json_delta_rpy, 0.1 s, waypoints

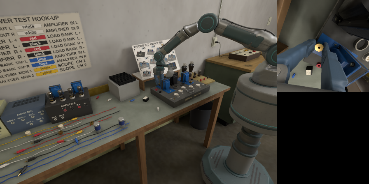R 680 163 54, -6 -1 -100, -100 -1 6, 22. Base. Camera 82 1067 589, 61 -63 -49, -74 -67 -7

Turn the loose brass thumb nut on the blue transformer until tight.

{"arm": {"position": {"x": 4.4, "y": 8.3, "z": -0.6}, "rotation": {"roll": 0.8, "pitch": -0.1, "yaw": -49.9}, "grip": 0.13}, "base": {"forward": -0.2, "left": -0.7, "turn_left": 0.0}}
